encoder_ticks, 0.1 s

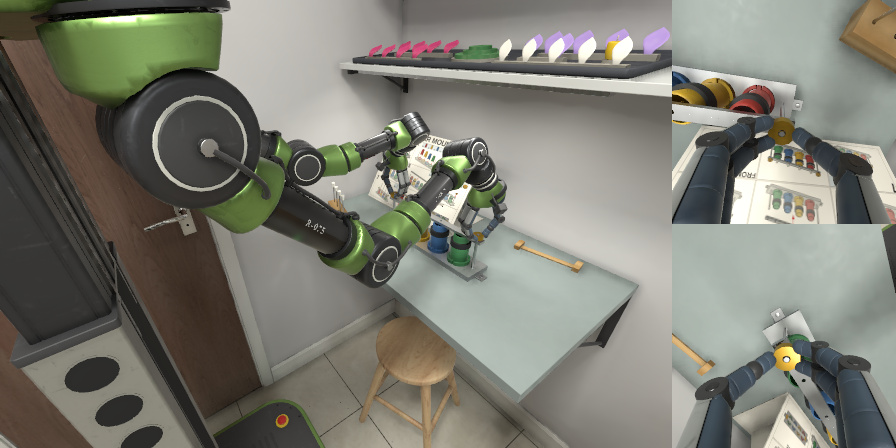R joints -10 36 76 -22 -78 -147, 725 -150 992, 0 0 -100, -91 42 0, 17, tips 0 -17 144, 12 18 146, -12 18 146. L joints -9 50 51 -41 -106 -87, 726 184 993, 0 0 -100, -5 100 0, 18, tips 0 17 145, 12 -19 146, -12 -16 146. Torso joints 665. Base. Camera 51 -568 1484, 43 74 -52, 84 -54 -8
1936,2459,2909,1799,1164,373,17,0,-17,144,12,18,146,-12,18,146,1940,2612,2632,1583,840,1056,18,0,17,145,12,-19,146,-12,-16,146,665,0,0,2048

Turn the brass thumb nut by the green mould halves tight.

1928,2465,2898,1757,1146,440,3,0,9,130,12,-5,136,-12,-6,136,1937,2595,2665,1575,864,1001,3,0,-9,131,12,4,136,-12,4,138,665,0,0,2048
